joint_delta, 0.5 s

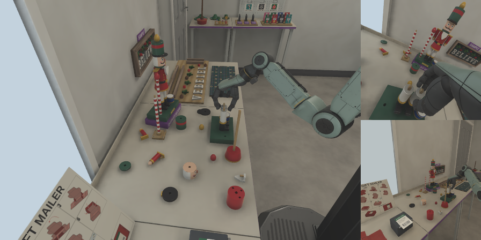R joints 44 6 110 26 -85 -24, 510 -253 140, 5 15 -99, 98 -21 2, 34, tips 19 30 149, 30 82 150, 9 83 149, -14 49 79. Torso joints 732. Base. Camera 514 651 739, 18 -77 -61, -98 -20 -3

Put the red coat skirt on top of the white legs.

R500514531499459519500t500500500i500500500m500500500r500500500 B500500500
